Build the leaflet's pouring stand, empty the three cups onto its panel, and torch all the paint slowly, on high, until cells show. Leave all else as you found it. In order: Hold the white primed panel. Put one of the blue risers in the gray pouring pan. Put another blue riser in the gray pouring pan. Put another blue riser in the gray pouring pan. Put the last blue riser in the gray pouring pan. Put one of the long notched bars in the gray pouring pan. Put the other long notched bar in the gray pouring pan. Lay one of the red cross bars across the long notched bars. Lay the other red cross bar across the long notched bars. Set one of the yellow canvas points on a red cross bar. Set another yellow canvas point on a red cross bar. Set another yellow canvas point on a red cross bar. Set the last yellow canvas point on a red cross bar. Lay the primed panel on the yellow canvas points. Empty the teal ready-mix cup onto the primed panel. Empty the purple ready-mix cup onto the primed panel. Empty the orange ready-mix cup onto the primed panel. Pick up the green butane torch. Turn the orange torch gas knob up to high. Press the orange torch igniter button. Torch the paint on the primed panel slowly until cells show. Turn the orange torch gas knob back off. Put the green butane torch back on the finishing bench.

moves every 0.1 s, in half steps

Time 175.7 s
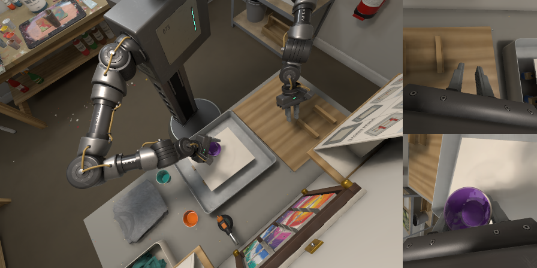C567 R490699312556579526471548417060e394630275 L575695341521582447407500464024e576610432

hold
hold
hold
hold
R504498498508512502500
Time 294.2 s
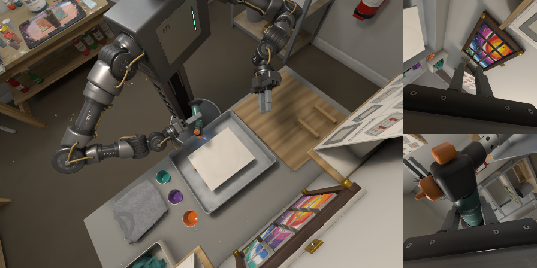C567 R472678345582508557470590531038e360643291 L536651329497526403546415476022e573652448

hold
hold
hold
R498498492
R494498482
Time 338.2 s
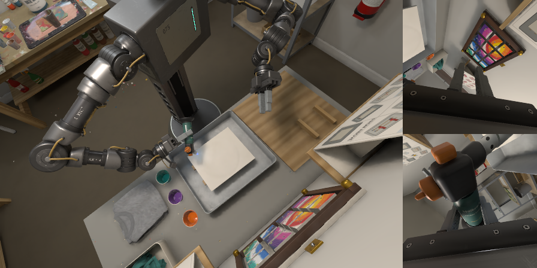C567 R463678325582507557470590531038e356629290 L536651329497526403546415476022e573652448

R506498492
R506498492
R506500492
R506500492
R506498494
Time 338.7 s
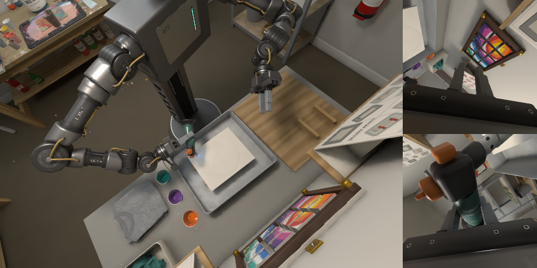C567 R465678323582507557470590531038e356630289 L536651329497526403546415476022e573652448

R506498494
R506498492
R506500492
R506500492
R506500494
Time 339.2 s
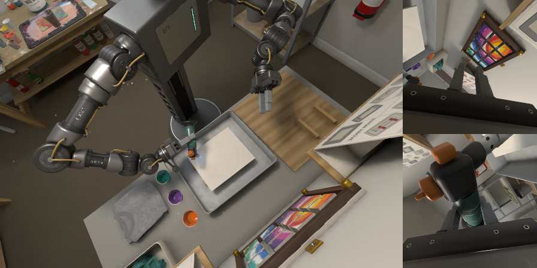C567 R467678321582507557470590531038e357631289 L536651329497526403546415476022e573652448

R506498494
R506498492
R506498492
R506498492
R506500492
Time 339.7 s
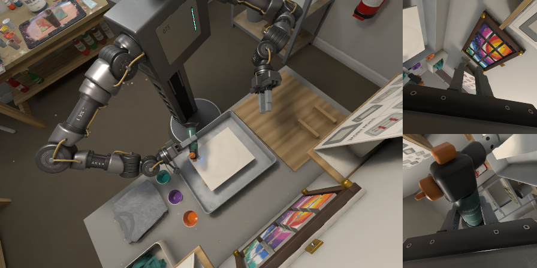C567 R468678319582507557470590531038e358633289 L536651329497526403546415476022e573652448

R506500492
R506500492
R504498492
R504498494
R506498494
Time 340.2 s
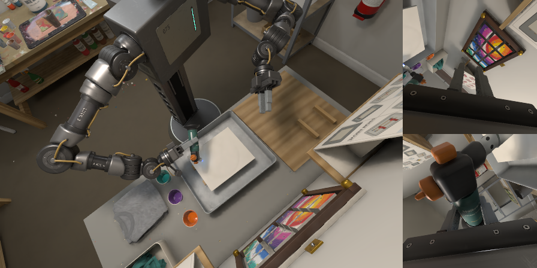C567 R470678316582507557470590531038e358634289 L536651329497526403546415476022e573652448

R506498492
R506500492
R506500494
R506498494
R506498492
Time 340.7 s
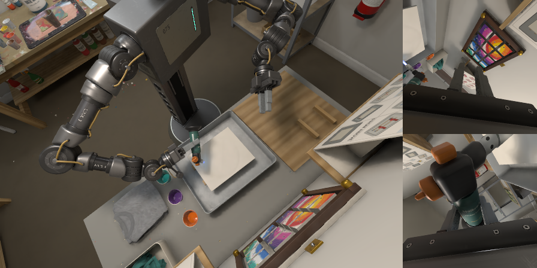C567 R471678315582507557470590531038e359635289 L536651329497526403546415476022e573652448

R506498492
R506500492
R506500492
R506498492
R506498492
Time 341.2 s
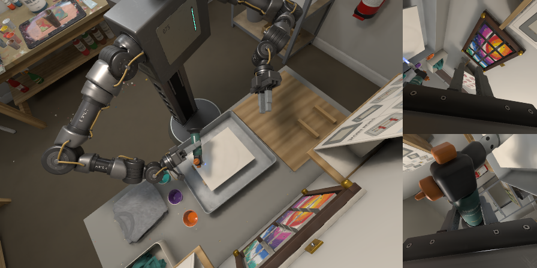C567 R473678312582507557470590531038e360636288 L536651329497526403546415476022e573652448

R506498492
R506500492
R506500494
R506498494
R506498492
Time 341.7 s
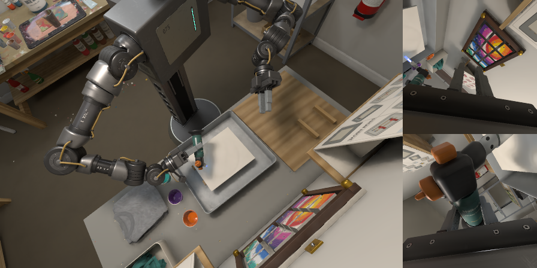C567 R474678310582507557470590531038e361638288 L536651329497526403546415476022e573652448

R506498492
R506500492
R506500492
R506498492
R506498494
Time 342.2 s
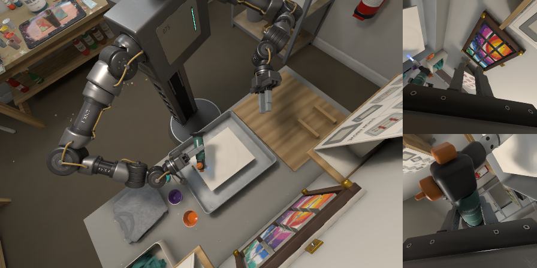C567 R476678308582507557470590531038e363639288 L536651329497526403546415476022e573652448

R506498494
R504500492
R504500492
R506498492
R506498492
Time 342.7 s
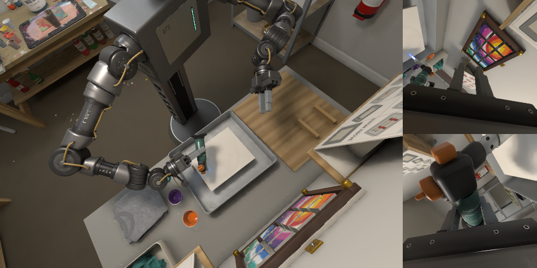C567 R477678306582507557470590531038e364640287 L536651329497526403546415476022e573652448

R506498492
R506498494
R506498494
R506500492
R506500492
